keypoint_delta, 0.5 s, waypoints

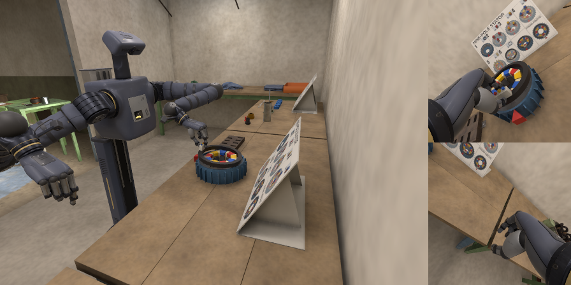R -401 338 504, 0 100 0, 93 0 -37, 18, tips 15 23 124, 15 70 126, 7 44 74, -10 41 66, -21 39 59. L -65 383 959, 29 95 -12, -87 31 38, 4, tips 15 -33 123, 16 -60 126, 7 -45 63, -10 -43 56, -22 -42 51. Base. Camera 505, -1 36 93, 100 4 0

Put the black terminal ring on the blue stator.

R500500500504500498495500502t500501500i500499500m500500500r500500499l500500499 L485514507529491491520490497t503489497i502515494m500500500r500500500l501501500 B500500500
